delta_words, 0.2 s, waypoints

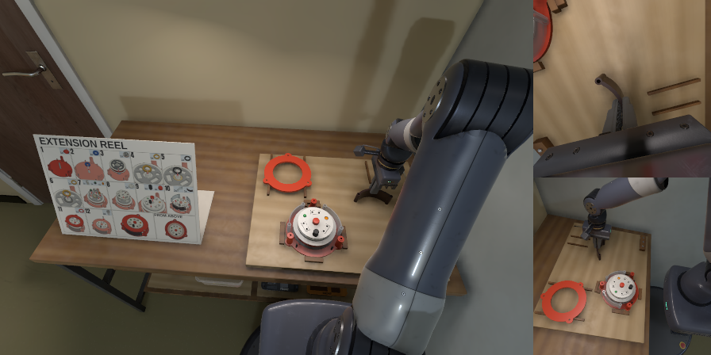R 336 649 474, 0 100 0, 8 0 100, 6. Base. Camera 1511, 0 78 62, 100 0 0

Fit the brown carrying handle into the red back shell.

R up 6 tipaway 0 close 5 B500500500
